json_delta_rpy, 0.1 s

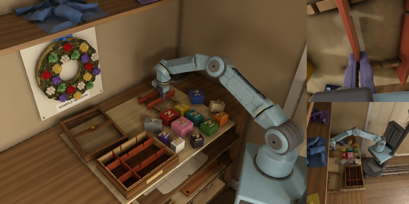R 676 -289 52, 1 -1 -100, 89 -45 1, 4. Camera 243 956 1015, 29 -74 -60, -93 -37 0

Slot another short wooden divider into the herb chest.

{"arm": {"position": {"x": -0.2, "y": -0.3, "z": 14.1}, "grip": 0.00}}
